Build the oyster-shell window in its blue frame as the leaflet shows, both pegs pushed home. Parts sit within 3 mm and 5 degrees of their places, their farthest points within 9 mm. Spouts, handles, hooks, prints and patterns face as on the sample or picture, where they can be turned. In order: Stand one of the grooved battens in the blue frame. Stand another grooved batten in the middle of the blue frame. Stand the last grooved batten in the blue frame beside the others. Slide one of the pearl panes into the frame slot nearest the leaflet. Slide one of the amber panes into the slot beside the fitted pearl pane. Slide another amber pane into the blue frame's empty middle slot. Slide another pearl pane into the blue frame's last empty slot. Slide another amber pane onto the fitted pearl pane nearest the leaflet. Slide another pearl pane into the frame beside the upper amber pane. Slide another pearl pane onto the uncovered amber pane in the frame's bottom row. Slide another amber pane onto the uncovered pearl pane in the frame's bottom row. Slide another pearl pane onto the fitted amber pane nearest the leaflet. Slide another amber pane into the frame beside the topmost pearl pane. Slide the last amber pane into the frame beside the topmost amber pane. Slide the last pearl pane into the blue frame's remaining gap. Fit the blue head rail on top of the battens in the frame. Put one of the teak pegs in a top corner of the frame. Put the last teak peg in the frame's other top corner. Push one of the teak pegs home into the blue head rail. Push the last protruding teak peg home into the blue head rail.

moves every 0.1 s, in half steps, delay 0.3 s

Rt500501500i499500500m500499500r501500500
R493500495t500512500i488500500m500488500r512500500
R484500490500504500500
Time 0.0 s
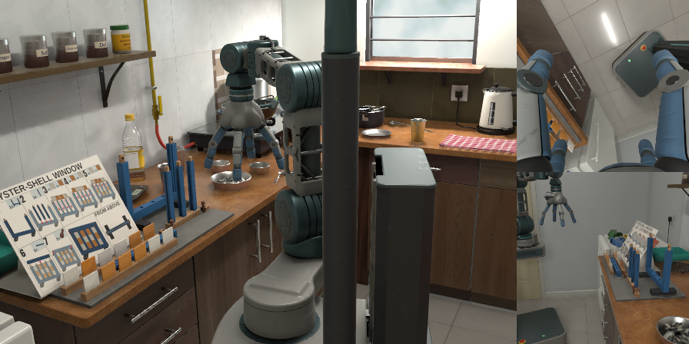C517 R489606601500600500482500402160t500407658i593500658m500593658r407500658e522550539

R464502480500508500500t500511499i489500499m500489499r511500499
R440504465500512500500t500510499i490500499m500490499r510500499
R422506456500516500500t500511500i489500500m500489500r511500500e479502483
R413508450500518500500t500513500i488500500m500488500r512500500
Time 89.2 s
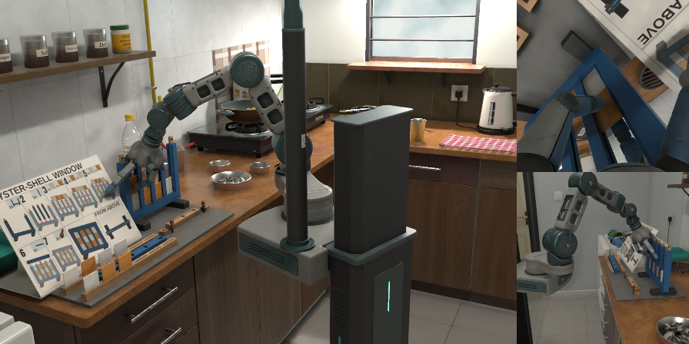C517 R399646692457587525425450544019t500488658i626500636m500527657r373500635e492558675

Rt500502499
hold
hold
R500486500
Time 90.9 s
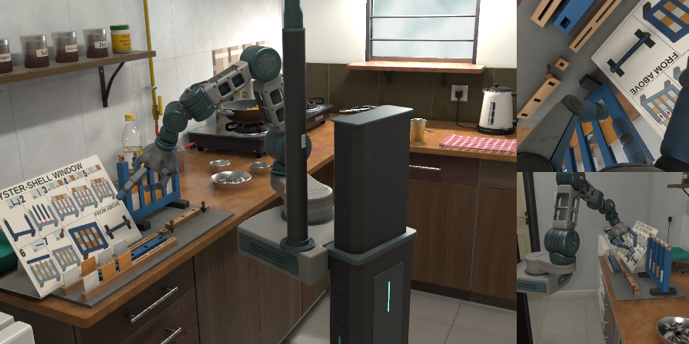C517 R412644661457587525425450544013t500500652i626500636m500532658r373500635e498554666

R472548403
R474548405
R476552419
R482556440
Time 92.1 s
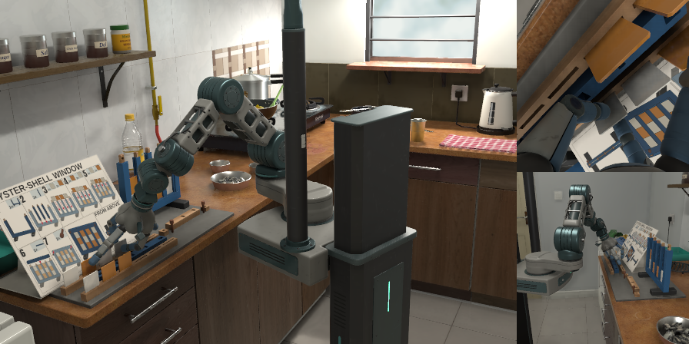C517 R401672627457587525425450543013t500500652i626500636m500532658r373500635e474570639

Rt500506495m500495501
hold
Rm500494501
Rm500493499
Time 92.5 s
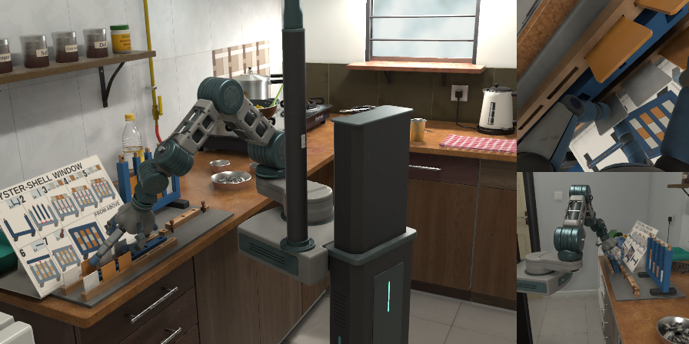C517 R401672627457587525425450543012t500501651i626500636m500532658r373500635e474570639

R500500498m500492499
hold
hold
Rm500495499
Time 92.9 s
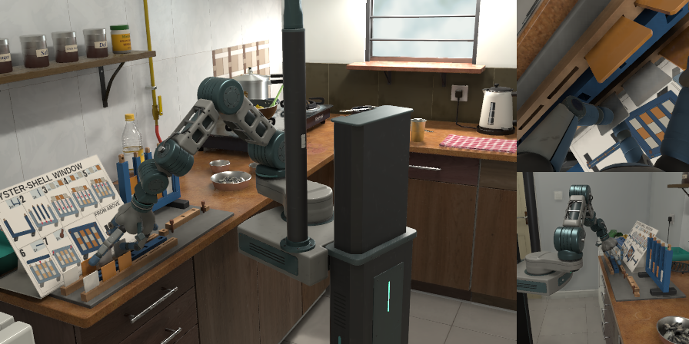C517 R401672627457587525425450543000t500506647i626500636m500524658r373500635e474570639

Rt500501501m500494498
R500500502m500492497
Rm500492496
Rm500491495
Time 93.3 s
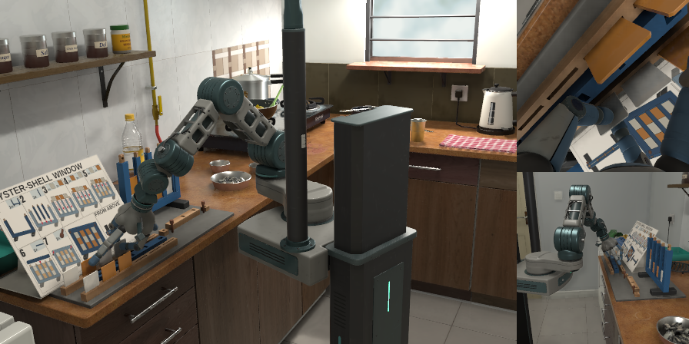C517 R401672627457587525425450543000t500505648i626500636m500521658r373500635e474570639

Rt500501498
hold
hold
hold
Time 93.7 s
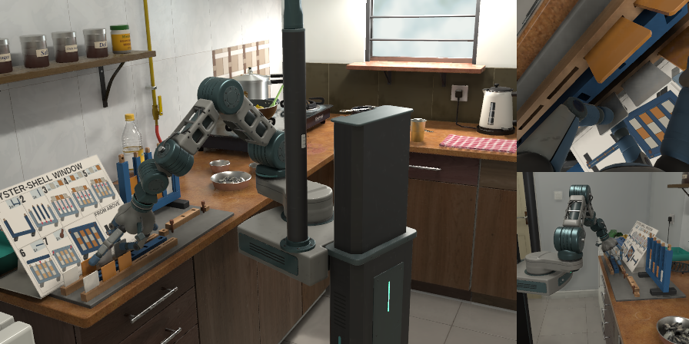C517 R401672627457587525425450543000t500506648i626500636m500520657r373500635e474570639

hold
R502488500
R502474500
R500454500
R501436504
R503418516
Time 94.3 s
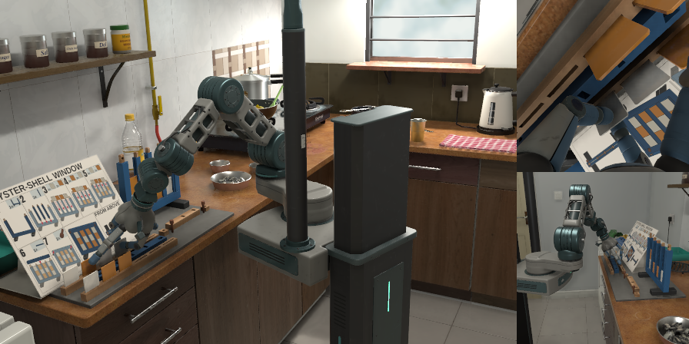C517 R401670627456587525425450543000t500505648i626500636m500520657r373500635e475568640

R507410531
R513422557
R519436578
R523444589
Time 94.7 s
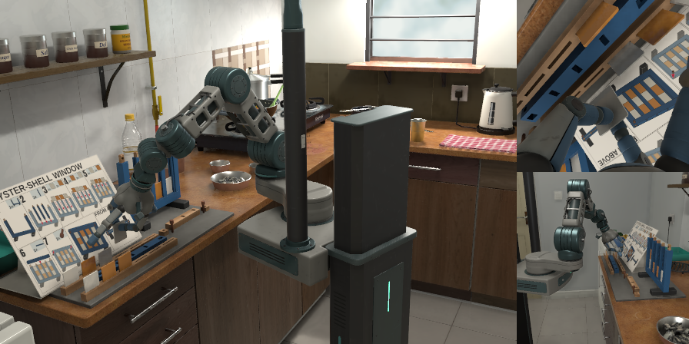C517 R402653630456587524425450543000t500505648i626500636m500520657r373500635e481561646

R523444589
R523444589
R521446588
R521446590
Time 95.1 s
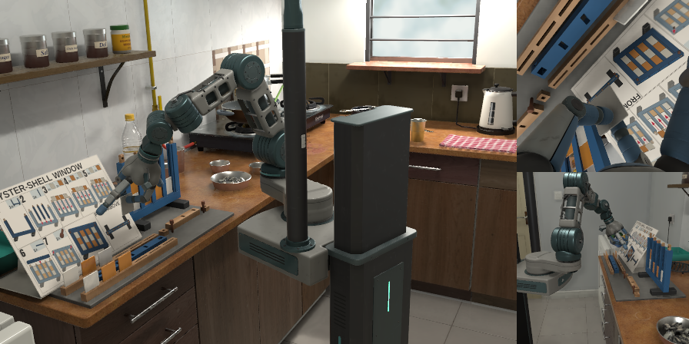C517 R406640648456587524425450543000t500505648i626500636m500520657r373500635e492555660

R521446590
R523444589
R523444589
R521444590
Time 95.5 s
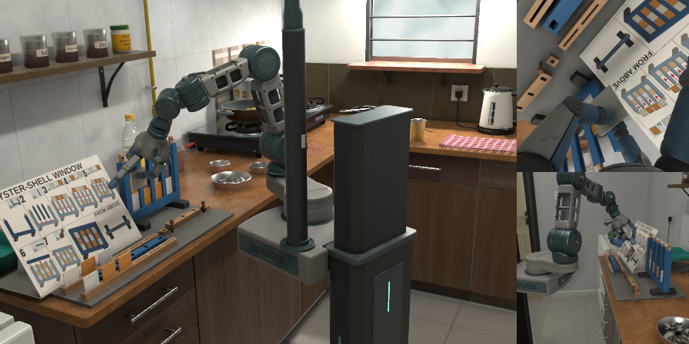C517 R411629667456587524425450543000t500505648i626500636m500520657r373500635e504552670

R519446590
R511450591
R498458587
R472476574
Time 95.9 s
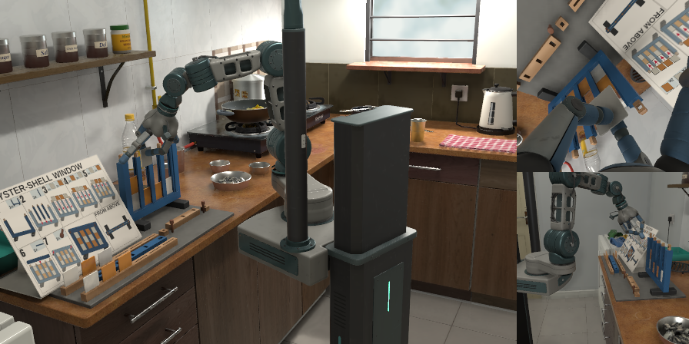C517 R415617686456587524425450543000t500505648i626500636m500520657r373500635e513550676

R453492558
R453502536
R469504519
R485502507
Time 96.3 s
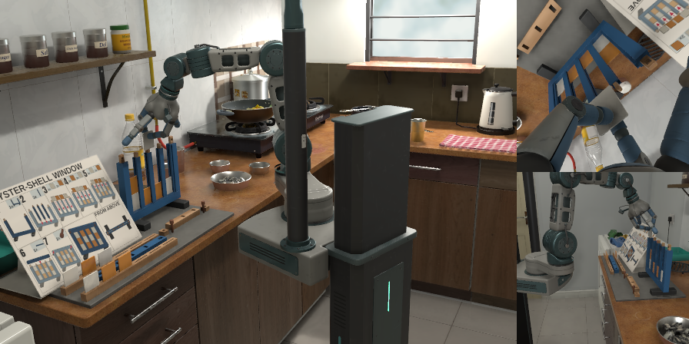C517 R411611702457587524424451543000t500505648i626500636m500520657r373500635e509551678

R496500501
hold
hold
R500500500
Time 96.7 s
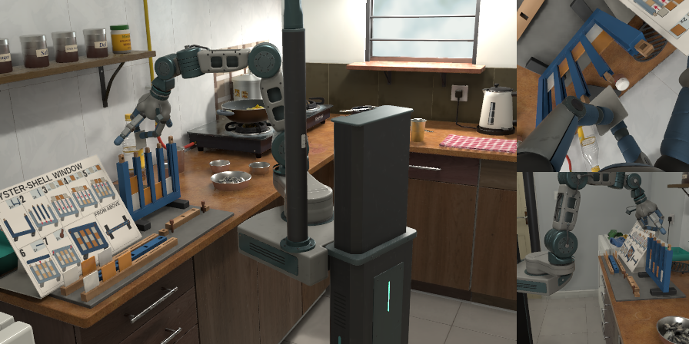C517 R406612705457587525425450543000t500505648i626500636m500520657r373500635e505552679

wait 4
R498508500
R498518500
R500526500500498500500
R502532500
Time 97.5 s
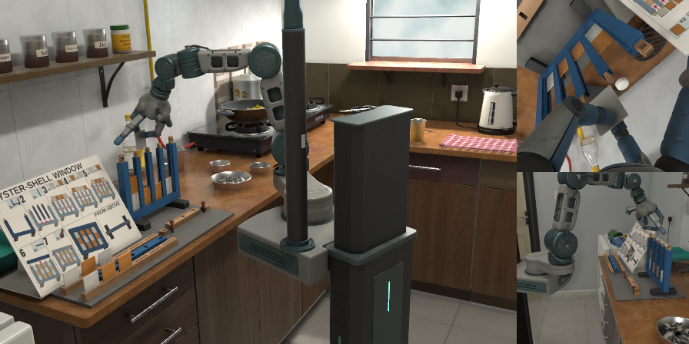C517 R406612705457587525425450543000t500505648i626500636m500520657r373500635e505552679

R502538502500500500500
R500544500
R500548500500502500500
R500554498
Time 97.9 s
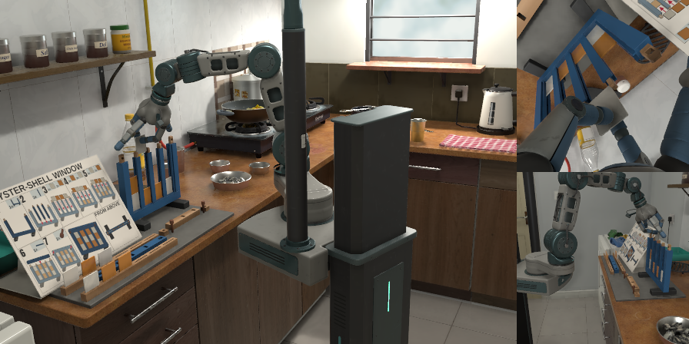C517 R406618705456587524424450542000t500505648i626500636m500520657r373500635e505552679

R502566498
R502574500e485516507
R502572502
R502562502
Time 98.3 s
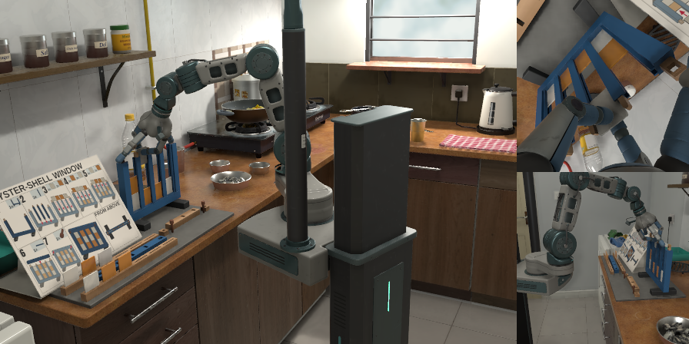C517 R406629705457587525425450543000t500505648i626500636m500520657r373500635e502553679

R500544498
R500528498
hold
R500504502
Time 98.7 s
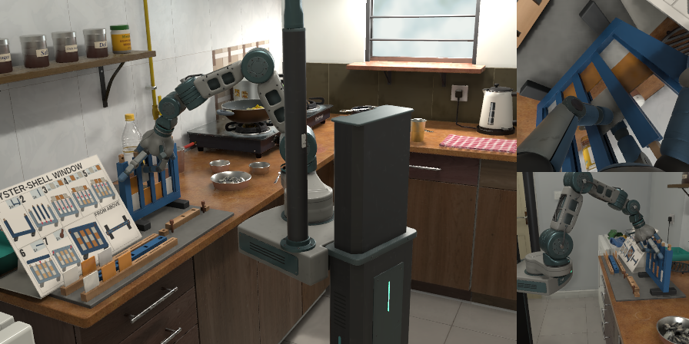C517 R407643705457587525425450543000t500505648i626500636m500520657r373500635e499556680

hold
hold
R500498500
hold
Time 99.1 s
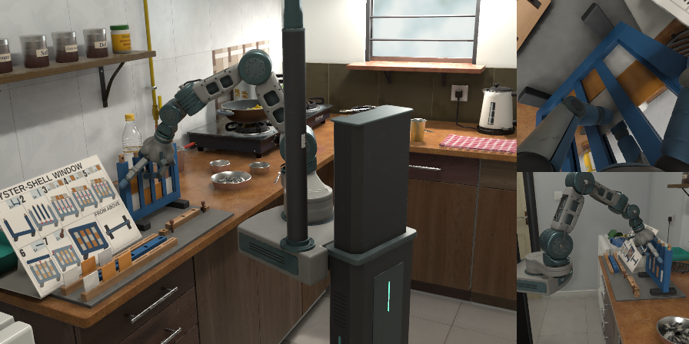C517 R407646705457587525425450543000t500505648i626500636m500520657r373500635e498557680

hold
R500498500
hold
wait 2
Rt500488508m500506499
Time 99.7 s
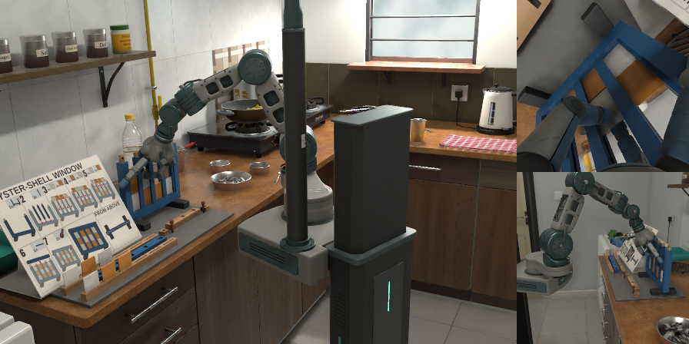C517 R406646705457587525425450543000t500505648i626500636m500520657r373500635e498557680

Rt500481511
Rt500478512
Rt500495503m500506500
Rt500508496m500509501
Rt500513493m500507501
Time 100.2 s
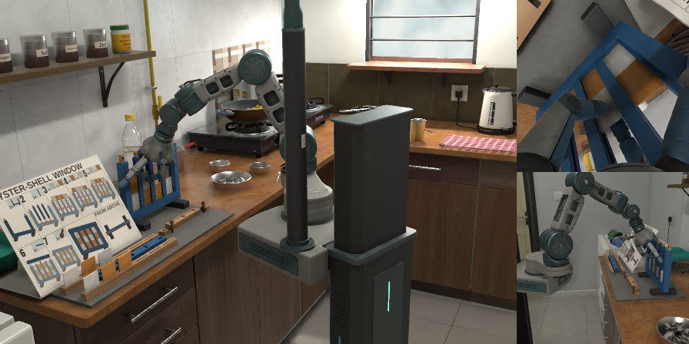C517 R406646705457587525425450543018t500488658i626500636m500525656r373500635e498557680

Rt500510495m500504501
Rt500505497
hold
hold
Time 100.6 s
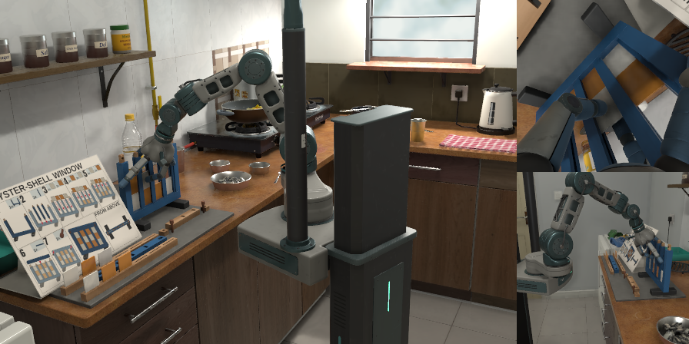C517 R406646705457587525425450543016t500497653i626500636m500532657r373500635e498557680

R502486500
R504472497
R511456494
R524450486
R554462469
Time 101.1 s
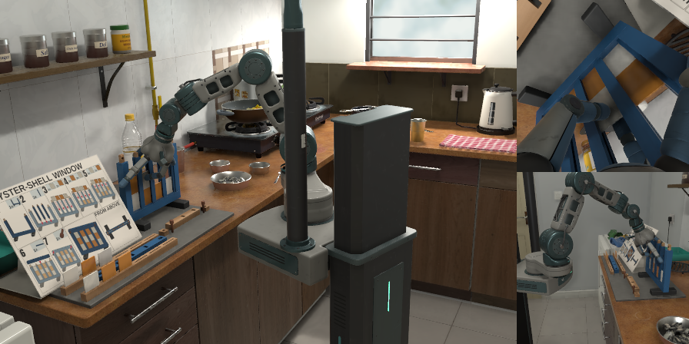C517 R407644705457587525425450543014t500500652i626500636m500533657r373500635e500556680

R577482451500502500500
R569498428
R542510410
R508518399
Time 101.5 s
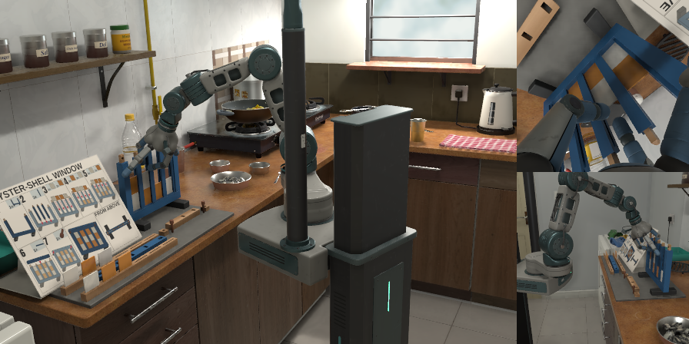C517 R415635700456586525425450543014t500500652i626500636m500533657r373500635e512552678

R482522393
R472526391500498498500
R470526391
R472524393
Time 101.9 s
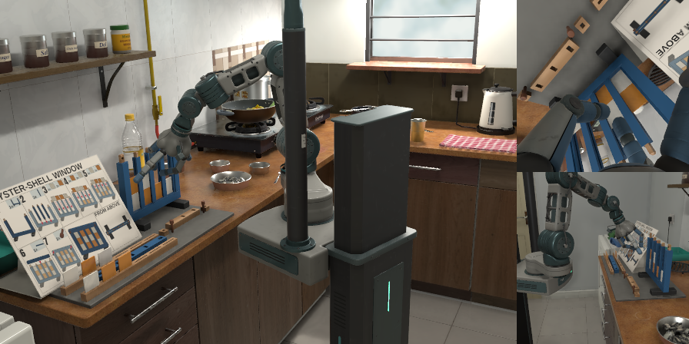C517 R422637681456586525426449544014t500500652i626500636m500533657r373500635e512551674

R472524393
R472524393
R470524393e447526438
R470522393
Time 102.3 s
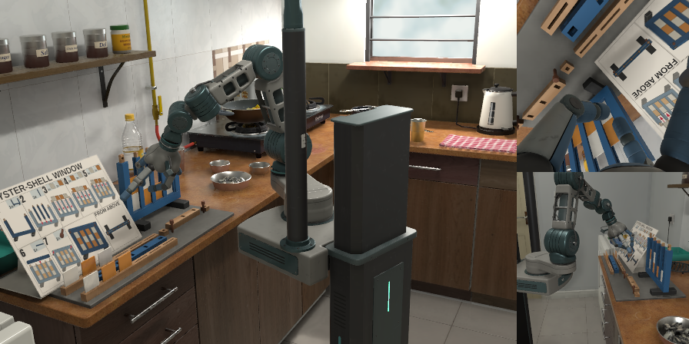C517 R416643658457587525425450543014t500500652i626500636m500533657r373500635e499553664

R472522393
R472524393
R472524393
R472524393
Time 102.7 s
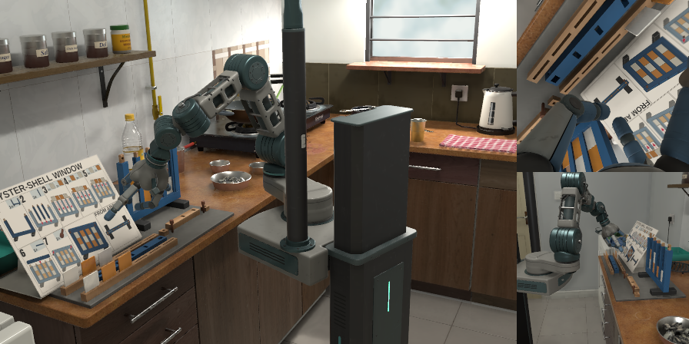C517 R410647635457587525425450543014t500500652i626500636m500533657r373500635e487559650

R472524395
R472524395
R472522395
R471524395
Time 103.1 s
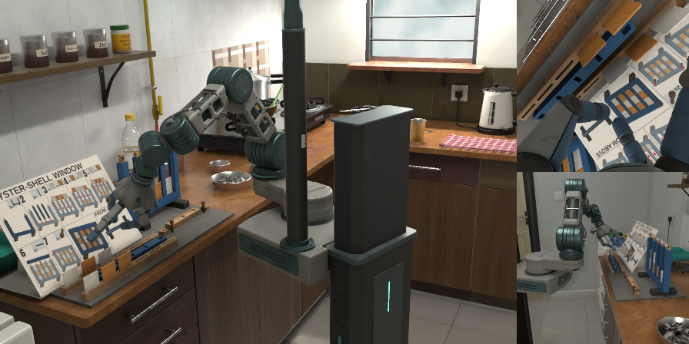C517 R404653612457587525425450543014t500500652i626500636m500533657r373500635e477566633

R473526397
R477532411
R482542430
R490550463
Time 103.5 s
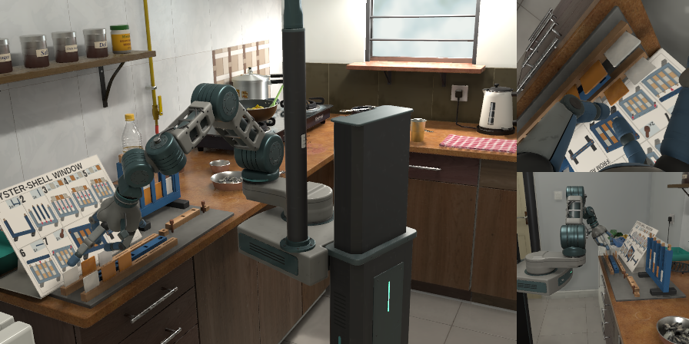C517 R398658590457587525425450543014t500500652i626500636m500533657r373500635e469575615

R496550488
R496536503
R495524505
hold
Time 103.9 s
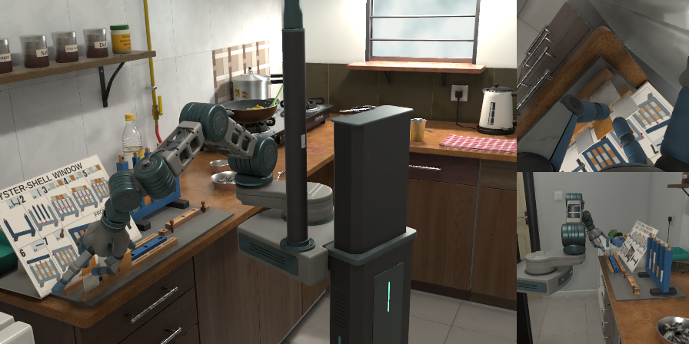C517 R394667578457587526425450543014t500500652i626500636m500533657r373500635e465582605

R498504502
hold
hold
R500498498
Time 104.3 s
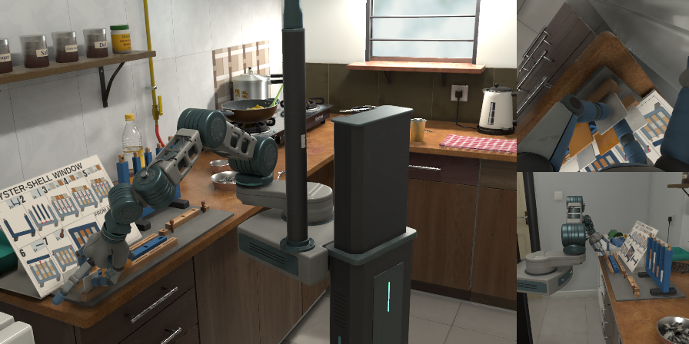C517 R394672578457587525425450543014t500500652i626500636m500533657r373500635e464584605

hold
Rt500506496m500495501
hold
R502500502500498500500m500495501
Rm500493500
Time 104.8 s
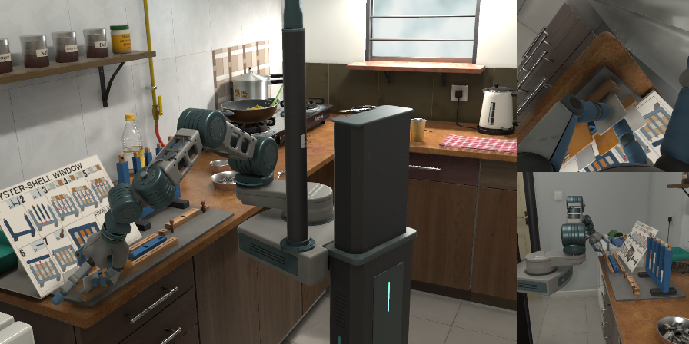C517 R393672578457587525425450543014t500500652i626500636m500533657r373500635e464584605

R500500500m500492499
Rm500493499
hold
Rm500495499
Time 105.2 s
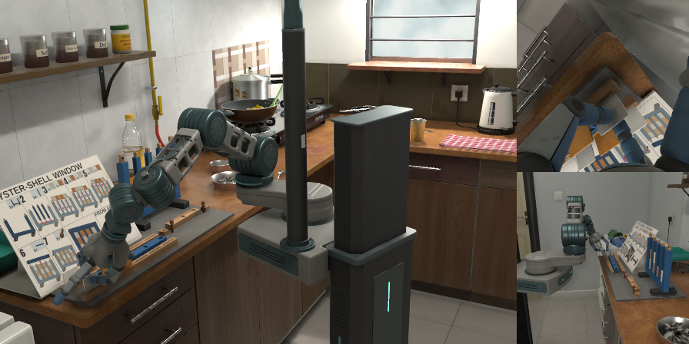C517 R394672578456587524424450542001t500505648i626500636m500526658r373500635e464583606

R500500502t500501499m500494498
Rm500492497
Rt500502498m500492497
Rm500491496
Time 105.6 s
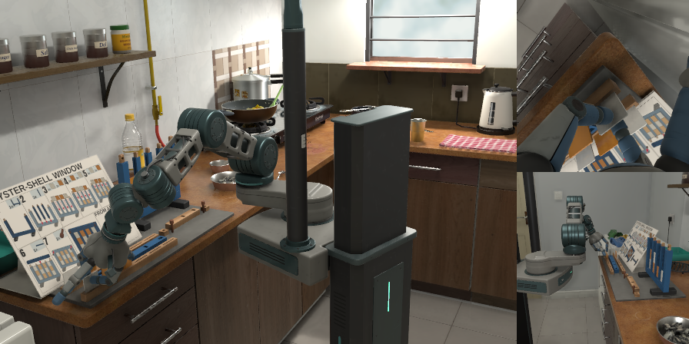C517 R394672578456587525424450542000t500505648i626500636m500522658r373500635e464584606

Rt500503498
hold
hold
hold
hold
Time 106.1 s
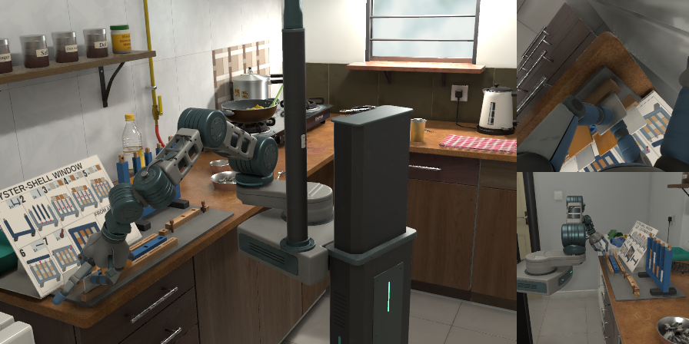C517 R394672578456587525424450542000t500505648i626500636m500520658r373500635e464584606

R500488502
R500472502
R502446500
R503428504
R506418525
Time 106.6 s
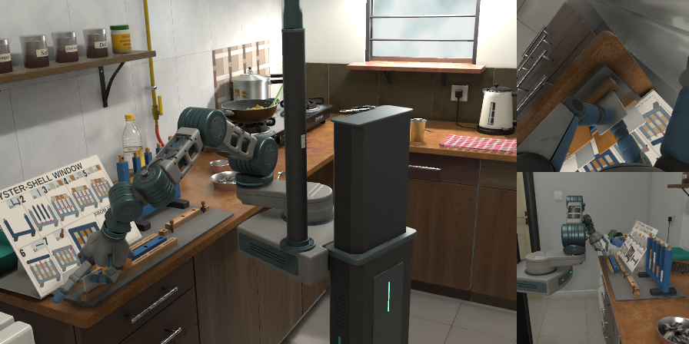C517 R394669578456587525424450542000t500505648i626500636m500520658r373500635e464582606

R513420553
R519436580e530458572
R525454599
R526464607
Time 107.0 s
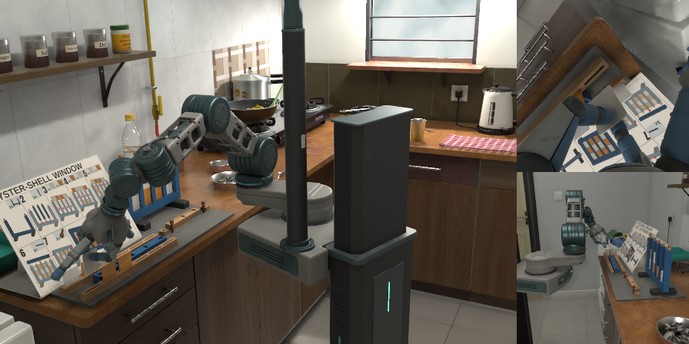C517 R395653583456587524424450542000t500506648i626500636m500520658r373500635e468573613

R526466605
R526466605
R528466605
R528464605
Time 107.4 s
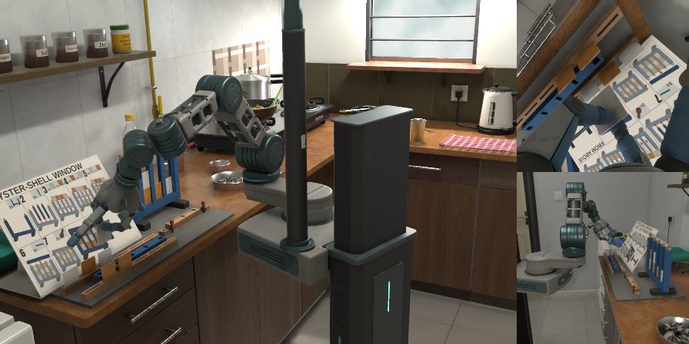C517 R400644605456586524425450542000t500506648i626500636m500520658r373500635e476564632

R526464605
R526466605
R526466605
R526464605
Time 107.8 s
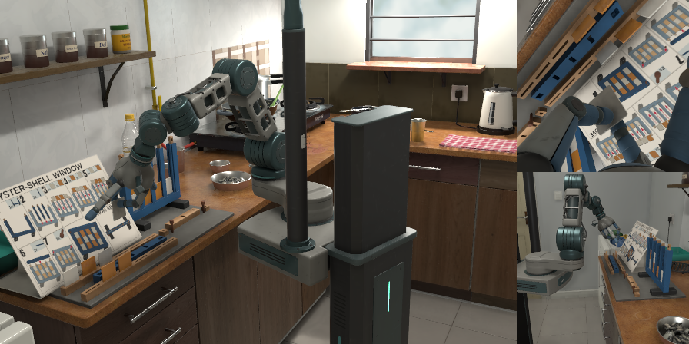C517 R406637628456586524425450542000t500506648i626500636m500520658r373500635e487557649

R526464607
R526466607
R526466607
R526464605
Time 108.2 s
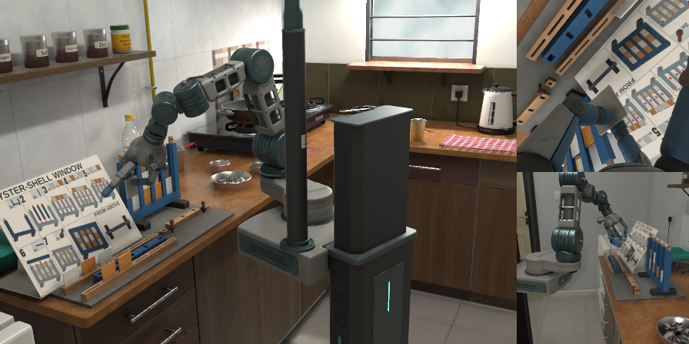C517 R411629650456587524424450542000t500506648i626500636m500520658r373500635e499552664

R526464605
R526464607
R526466607
R526466605500502500500
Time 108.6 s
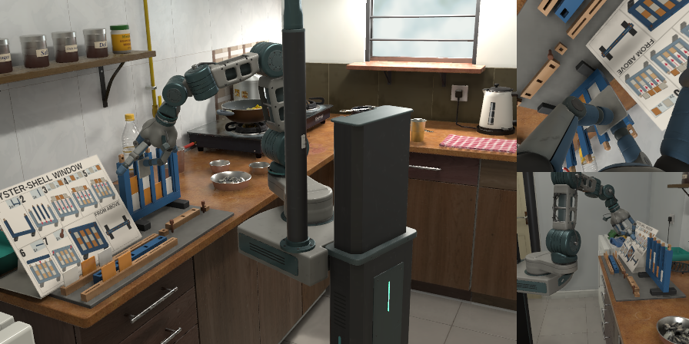C517 R416622673456587524424450542000t500506648i626500636m500520658r373500635e511550674

R523464604
R517466605
R505472603
R478486589
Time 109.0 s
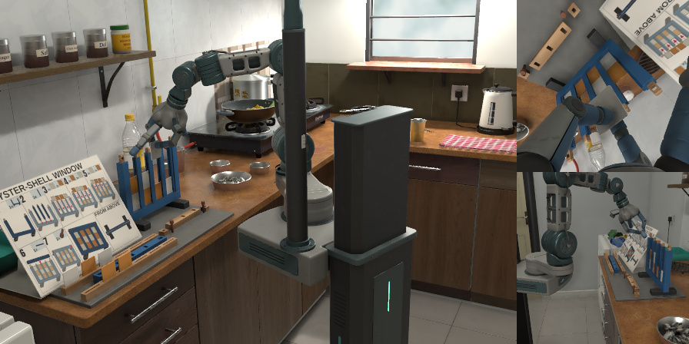C517 R422614696457587524425450543000t500506648i626500636m500520658r373500635e521550678

R455498568
R452504542
R465504522
R483502509
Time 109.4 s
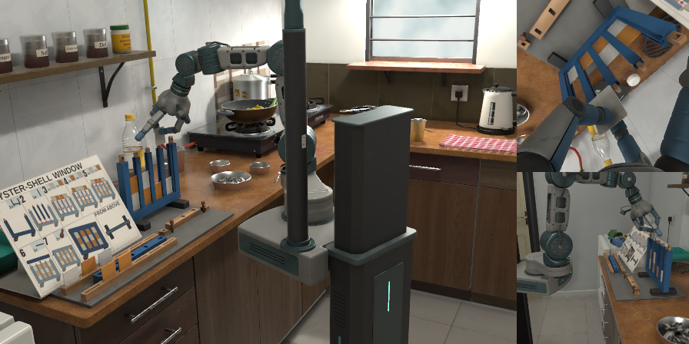C517 R418611714457587524424451543000t500506648i626500636m500520658r373500635e516551681

hold
R500500500
hold
hold
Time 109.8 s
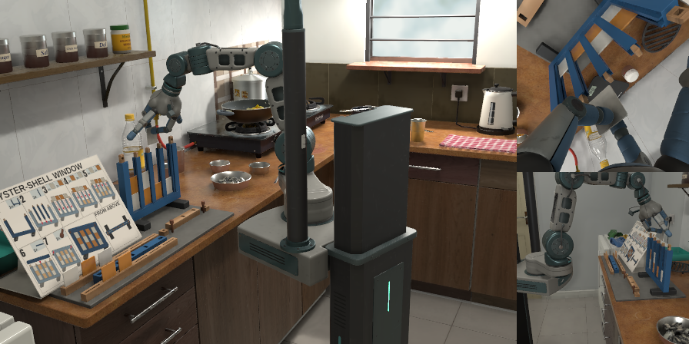C517 R413612718457587524425450543000t500506648i626500636m500520658r373500635e511552682

R502506500500502500500
R502514500500504500500
R502524500
R500532500
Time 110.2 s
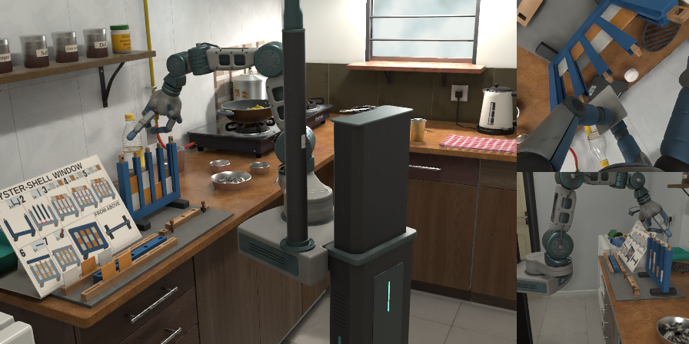C517 R414612718457587525425450543000t500506648i626500636m500520658r373500635e511552682

R500538500
R500542500500498500500
R502548500500496500500
R502554500500496500500
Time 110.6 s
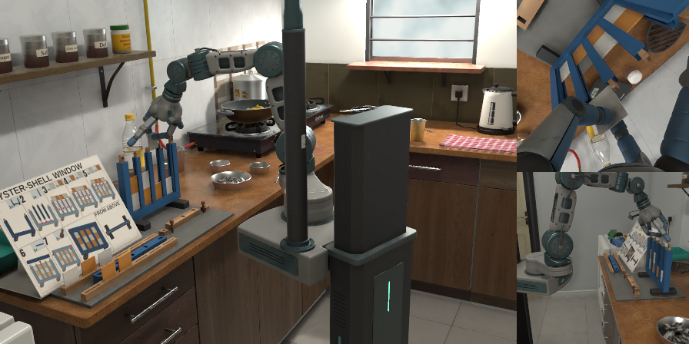C517 R414618718457587525425450544000t500506648i626500636m500520658r373500635e510552682

R502566500
R500574500
R500574498500498500500e484516511
R500564498
